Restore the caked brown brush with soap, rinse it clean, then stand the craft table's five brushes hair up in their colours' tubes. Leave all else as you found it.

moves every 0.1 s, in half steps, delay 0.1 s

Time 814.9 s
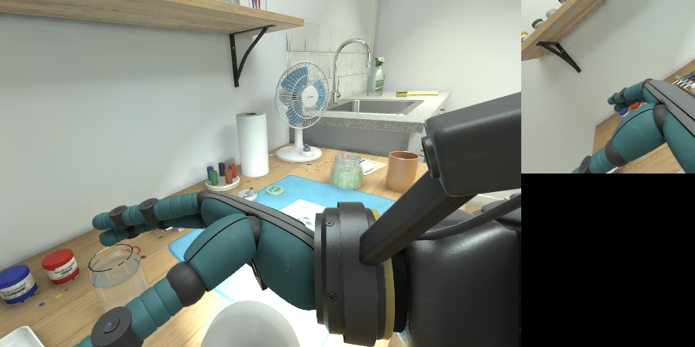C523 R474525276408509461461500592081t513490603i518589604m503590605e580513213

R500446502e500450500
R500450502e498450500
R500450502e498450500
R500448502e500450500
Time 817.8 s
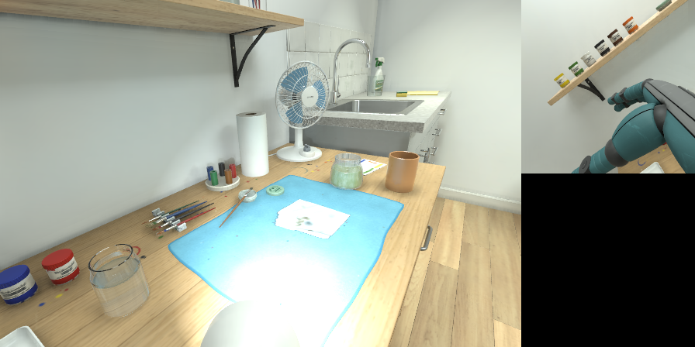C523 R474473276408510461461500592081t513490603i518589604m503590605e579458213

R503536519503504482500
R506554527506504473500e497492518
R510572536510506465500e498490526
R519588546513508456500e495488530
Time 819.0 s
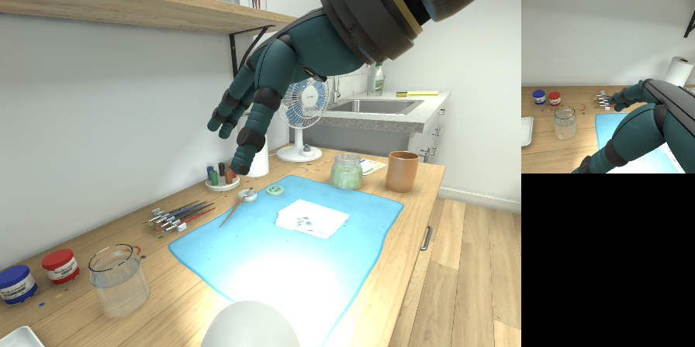C523 R492519305447584493469488594081t513490603i518589604m503590605e575453230

R546558576551484449500e477496545
R535550569550478455500
R525542559547474461500
R515536547544470465500
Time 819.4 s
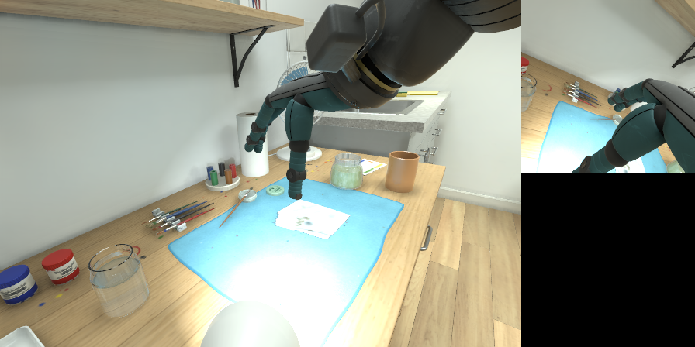C523 R500529318472595515452472584081t513490603i518589604m503590605e571452238

R506532535539468470500
R500528526532468475500
R495526517526470480500
R492522509519474485500
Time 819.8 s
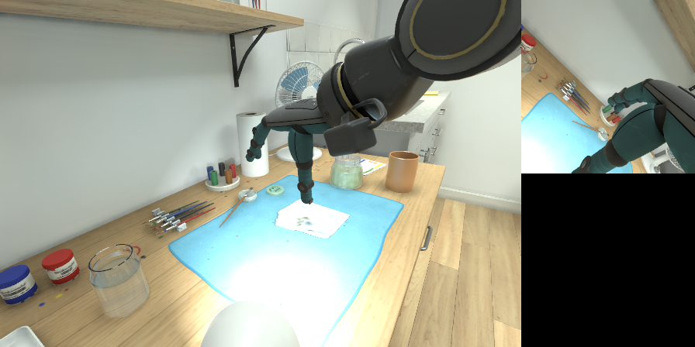C523 R501534323483593531433466566081t513490603i518589604m503590605e567453244

R493518505514478488500
R496514501509484493500
R498506502507490497500
R500504500502496498500
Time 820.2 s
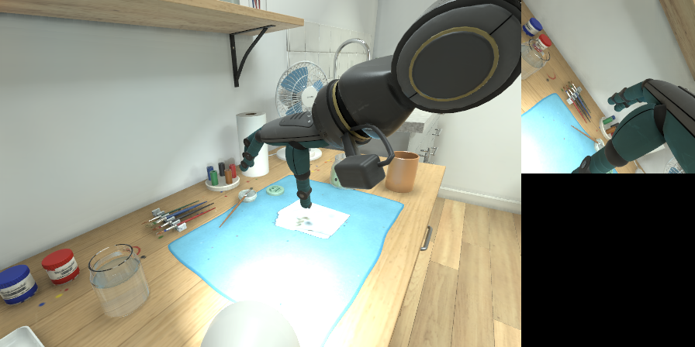C523 R500537324485592536424465555081t513490603i518589604m503590605e565453246

hold
hold
hold
R500498502
B504498500
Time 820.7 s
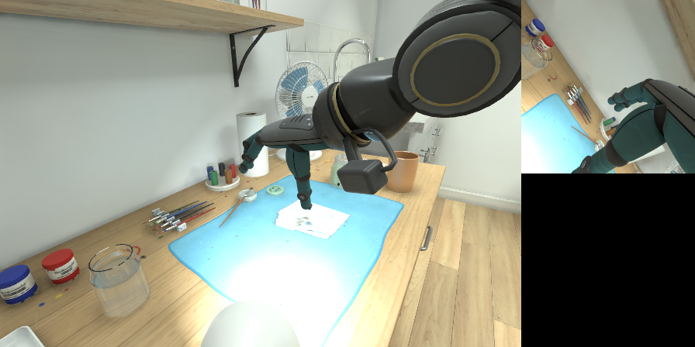C523 R500537324485592536424466555081t513490603i518589604m503590605e565453246

B511495500
B521490500
B531485500
B540481499
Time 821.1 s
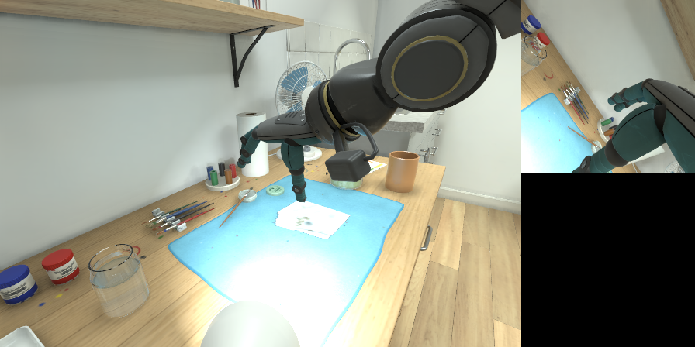C523 R498537330485592537424465555081t513490603i518589604m503590605e564453251

B547478499
B553475499
B558472499
B562470499
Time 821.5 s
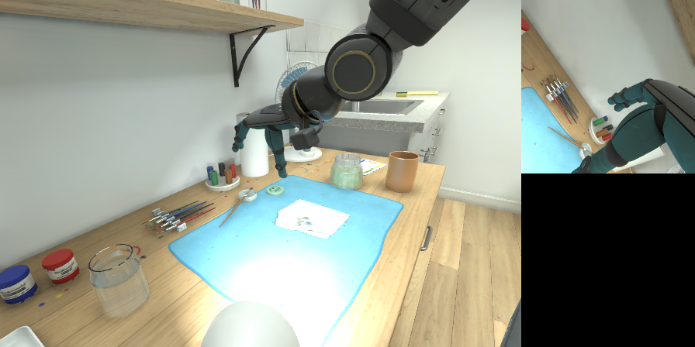C523 R493537355485592537424466555081t513490603i518589604m503590605e558453277

B565469500
B565470500
B563470499
B560471499
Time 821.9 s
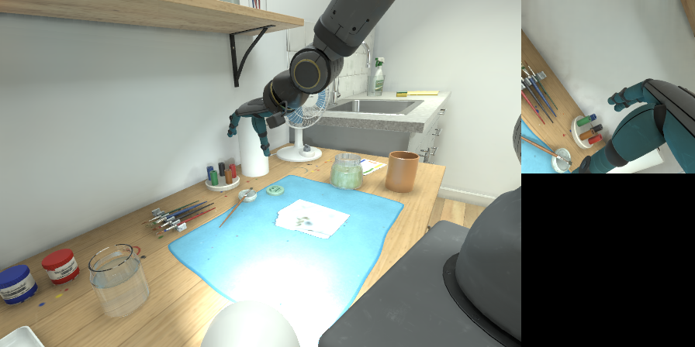C523 R487537385485592536424466555081t513490603i518589604m503590605e553453306

B556473499
B550477499
B543480499
B535483500
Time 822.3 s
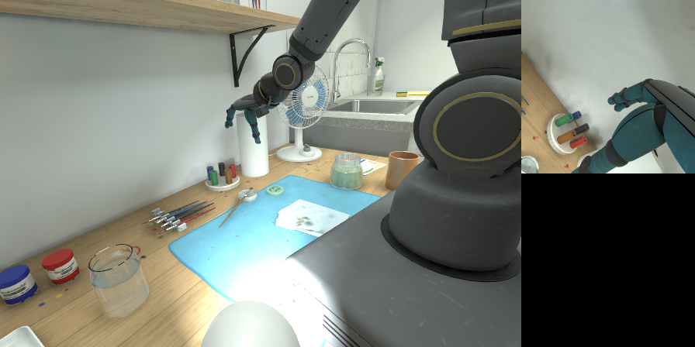C523 R483537408485592536424466556081t513490603i518589604m503590605e548453329

B526487500
B516493500
hold
hold
